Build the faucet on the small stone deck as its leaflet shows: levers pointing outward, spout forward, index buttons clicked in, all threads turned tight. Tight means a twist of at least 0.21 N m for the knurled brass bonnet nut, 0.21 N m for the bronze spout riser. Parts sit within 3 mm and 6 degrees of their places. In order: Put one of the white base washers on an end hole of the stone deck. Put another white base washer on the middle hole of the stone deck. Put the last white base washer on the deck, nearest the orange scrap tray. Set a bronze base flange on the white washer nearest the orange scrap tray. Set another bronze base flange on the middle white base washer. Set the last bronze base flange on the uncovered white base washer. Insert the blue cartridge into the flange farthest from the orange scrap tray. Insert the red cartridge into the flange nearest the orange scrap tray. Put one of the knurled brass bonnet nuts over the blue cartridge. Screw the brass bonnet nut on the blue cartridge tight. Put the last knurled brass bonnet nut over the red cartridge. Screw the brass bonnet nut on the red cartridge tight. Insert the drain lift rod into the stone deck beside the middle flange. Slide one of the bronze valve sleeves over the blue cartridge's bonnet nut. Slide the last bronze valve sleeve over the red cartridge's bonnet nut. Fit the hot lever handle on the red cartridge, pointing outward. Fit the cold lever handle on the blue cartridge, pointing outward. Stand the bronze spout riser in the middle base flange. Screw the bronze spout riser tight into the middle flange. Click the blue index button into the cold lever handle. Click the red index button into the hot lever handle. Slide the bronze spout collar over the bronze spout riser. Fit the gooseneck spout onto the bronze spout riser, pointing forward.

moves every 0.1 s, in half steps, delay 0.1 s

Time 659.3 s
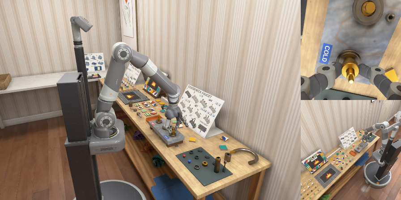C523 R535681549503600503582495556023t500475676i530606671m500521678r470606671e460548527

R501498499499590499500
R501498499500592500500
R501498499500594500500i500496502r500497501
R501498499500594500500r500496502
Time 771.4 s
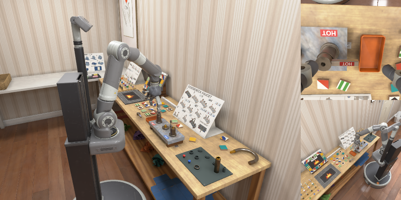C523 R505664609501600503460497592110t500432676i530624657m500565678r470622659e455547534

R440498578
R440500581500502500500
R441510579
R444526573
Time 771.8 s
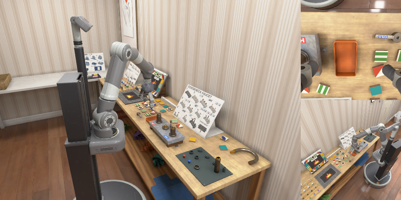C523 R491664627501600502462498592110t500432676i530624657m500565678r470622659e457550542

R448542569500500503500
R453558563
R460570556
R461574549
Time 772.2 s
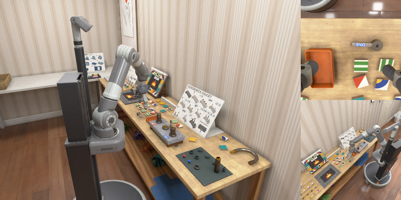C523 R480675642499600501462499592110t500432676i530624657m500565678r470622659e462556555

R468570541503502500500
R477558531
R485536519
R493514507
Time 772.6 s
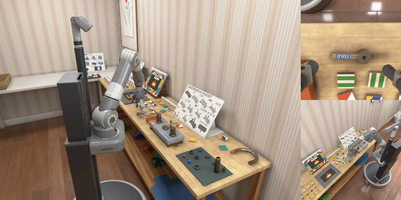C523 R473689650499600502463498593110t500432676i530624657m500565678r470622659e465563567

R500502500500500500500
hold
hold
R501510499t500502500m500496500r500502498
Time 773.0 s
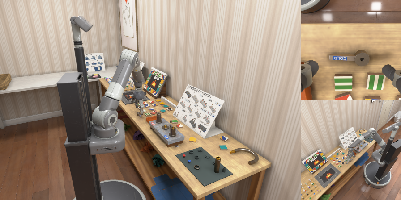C523 R473690651499600502463498593110t500432676i530624657m500565678r470622659e466565568

R503522497t500507501i500498502m500489501r500500499
R501538499t500503500i500500499m500495500r500503498
R500544500t500509500i500497502m500488500r500501499
R499540499t500499500i500502498m500505500r500505496
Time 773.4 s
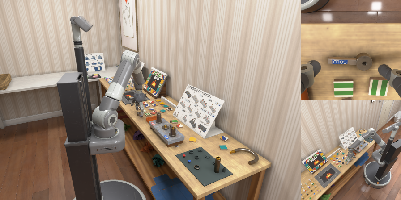C523 R473696650499600502463498593099t500436676i530622659m500558678r470620661e467566570

R499526499r500505496
R500512500i500508493
Ri500505496r500503497
hold
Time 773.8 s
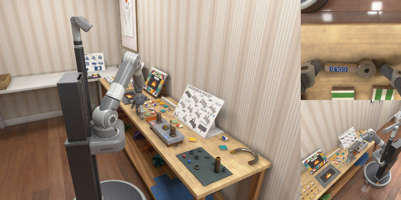C523 R473701650499600502463498593104t500435676i530623658m500562679r470624658e468569573

hold
Rt500507500m500496500
Rt500506500
hold
Rm500496500
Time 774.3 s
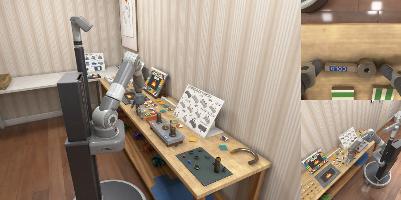C523 R473701650499600502463498593098t500439676i530625657m500560678r470625657e468569573

Rm500496500
Rm500496500
Rt500502500m500496500
Rt500503500m500496500
Rm500496500
